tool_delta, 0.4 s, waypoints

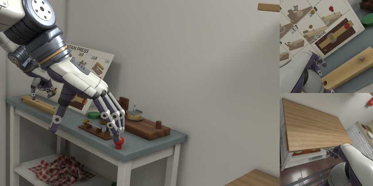R -81 248 680, 0 100 0, 100 0 1, 96, tips 15 -12 123, 21 106 124, 4 106 125, -13 107 122, -28 104 102. L -404 472 1681, 0 100 0, -69 0 -73, 42, tips 15 -8 124, 15 -86 125, 7 -43 74, -10 -40 66, -21 -39 60. Base. Camera 1409, 2 24 97, 100 -8 0

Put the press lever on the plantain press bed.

R500500500 L499498513500500500491t500493500i500505500m500500499r500499499l501500500 B500500500
